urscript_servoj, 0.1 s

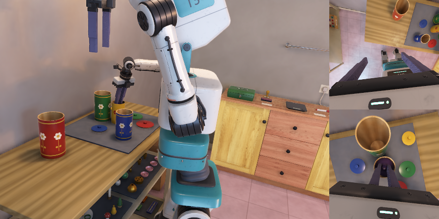R joints 114 89 -112 107 -102 82 -122, 428 -517 146, 23 -16 -96, -63 -78 -2, 22. L joints 161 9 -125 59 -23 115 -137, 359 98 554, 0 0 -100, 0 -100 0, 128. Torso joints 386. Base. Camera 98 969 676, 3 -94 -35, -99 -6 9
servoj([1.9961, 1.5455, -1.9581, 1.8676, -1.7814, 1.4331, -2.1245]) # right
rq_move(212) # right
servoj([2.8085, 0.1528, -2.1733, 1.0252, -0.3979, 2.0114, -2.3894]) # left
rq_move(0) # left
set_torso([0.386])
set_base([0.000, 0.000, 0.0000])

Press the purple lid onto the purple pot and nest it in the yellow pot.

rq_move(197) # right
set_base([0.000, 0.000, 0.0003])
